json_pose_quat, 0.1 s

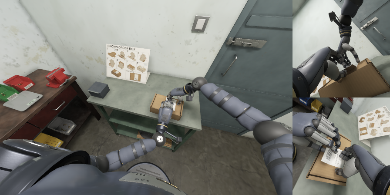R 576 -62 926, -2 -8 -100, 27 96 -9, 40, tips 15 19 124, 21 76 125, 4 74 125, -12 75 122, -28 77 109. L 519 -35 943, 91 -7 -41, -41 3 -91, 33, tips 15 -21 124, 21 -69 126, 4 -69 125, -12 -69 122, -27 -72 109. Base. Head 15 50. Camera 122 19 1475, 62 17 -77, 26 -97 0
{"right": {"position": [0.576, -0.062, 0.926], "rotation": [0.006, -0.135, -0.990, 0.043], "gripper": 0.040, "thumb": [0.015, 0.019, 0.124], "index": [0.021, 0.076, 0.125], "middle": [0.004, 0.074, 0.125], "ring": [-0.012, 0.075, 0.122], "little": [-0.028, 0.077, 0.109]}, "left": {"position": [0.519, -0.035, 0.943], "rotation": [0.367, -0.572, 0.616, -0.398], "gripper": 0.033, "thumb": [0.015, -0.021, 0.124], "index": [0.021, -0.069, 0.126], "middle": [0.004, -0.069, 0.125], "ring": [-0.012, -0.069, 0.122], "little": [-0.027, -0.072, 0.109]}, "base": [0.000, 0.000, 0.000], "head": [0.262, 0.873]}

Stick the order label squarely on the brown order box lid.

{"right": {"position": [0.576, -0.064, 0.918], "rotation": [0.008, -0.135, -0.989, 0.052], "gripper": 0.046, "thumb": [0.015, 0.019, 0.125], "index": [0.021, 0.087, 0.126], "ring": [-0.012, 0.074, 0.122]}, "left": {"position": [0.516, -0.035, 0.942], "rotation": [0.365, -0.573, 0.617, -0.396], "gripper": 0.041, "thumb": [0.015, -0.014, 0.124], "index": [0.021, -0.069, 0.125], "middle": [0.004, -0.068, 0.125], "ring": [-0.012, -0.070, 0.122], "little": [-0.027, -0.071, 0.109]}}
